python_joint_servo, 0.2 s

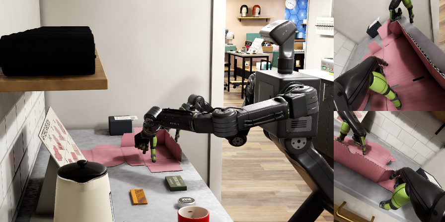R joints 6 27 8 128 33 -80 13, 461 -275 26, 25 16 -95, 96 4 26, 51, tips 15 2 125, 15 92 125, 6 44 74, -10 40 66, -21 39 60. L joints 79 11 -82 56 102 -56 -41, 577 -51 10, 1 -5 -100, -20 98 -5, 79, tips 14 21 117, 15 -104 124, 6 -43 74, -10 -40 66, -21 -39 60. Torso joints 395. Base. Camera 815 1769 576, -17 -97 -20, -99 17 0
right.servo_j([0.113, 0.470, 0.146, 2.226, 0.584, -1.400, 0.221])
right.gripper.move(0.051)
right.move_thumb(0.015, 0.002, 0.125)
right.move_index(0.015, 0.092, 0.125)
right.move_middle(0.006, 0.044, 0.074)
right.move_ring(-0.010, 0.040, 0.066)
right.move_little(-0.021, 0.039, 0.060)
left.servo_j([1.370, 0.184, -1.439, 0.984, 1.787, -0.976, -0.718])
left.gripper.move(0.079)
left.move_thumb(0.014, 0.021, 0.117)
left.move_index(0.015, -0.104, 0.124)
left.move_middle(0.006, -0.043, 0.074)
left.move_ring(-0.010, -0.040, 0.066)
left.move_little(-0.021, -0.039, 0.060)
torso.move(0.395)
base.move(0.000, 0.000, 0.000)

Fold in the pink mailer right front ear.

right.servo_j([0.140, 0.459, 0.126, 2.221, 0.552, -1.423, 0.253])
right.gripper.move(0.059)
right.move_thumb(0.016, -0.001, 0.125)
right.move_index(0.015, 0.101, 0.123)
left.servo_j([1.355, 0.163, -1.458, 0.948, 1.781, -0.996, -0.747])
left.gripper.move(0.064)
left.move_thumb(0.011, 0.015, 0.120)
left.move_index(0.020, -0.091, 0.127)
